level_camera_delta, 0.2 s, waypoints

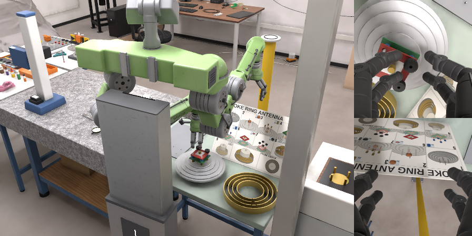R 353 794 1579, 0 100 0, -88 0 47, 100, tips 18 -58 146, 18 58 147, -18 58 147, -18 -58 147. L 80 999 1454, 0 100 0, 16 0 99, 31, tips 18 24 147, 18 -24 146, -18 -23 146, -18 24 147. Base. Camera 1139, -1 50 86, 100 2 0

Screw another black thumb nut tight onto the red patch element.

R500500500500500500501t500500501i500500500m500500500r500500500 L499500502500438500501t501500500i500500500m500500500r500500500 B500500500
